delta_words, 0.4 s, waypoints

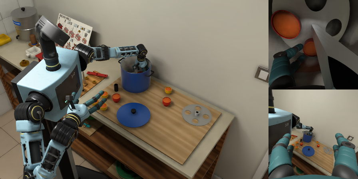R -191 771 818, 28 10 96, 93 -27 -24, 112, tips 19 -66 131, 19 66 131, -19 66 131, -19 -66 131. L 47 1270 1632, -1 99 16, -83 -10 56, 51, tips 19 33 131, 19 -34 131, -19 -33 131, -19 32 131. Base. Camera 1363, 0 66 75, 100 0 0

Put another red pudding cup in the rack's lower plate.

R right 0 tipaway 0 L right 6 up 138 near 18 tipnear 1 cw 7 open 1t499501500i500500500m500499500r500501500 B500500500
